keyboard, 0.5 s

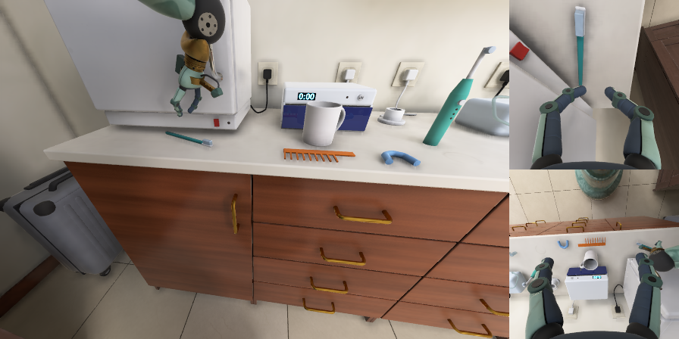R 106 -209 215, 0 100 0, -99 0 13, 83, tips 0 -49 96, 0 49 97. L -153 91 390, -43 87 23, -44 2 -90, 19, tips 0 16 96, 0 -13 96. Camera 979, 0 53 85, 100 0 0

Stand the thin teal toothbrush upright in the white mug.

L> d20 f9 w13 e3 j1 z6
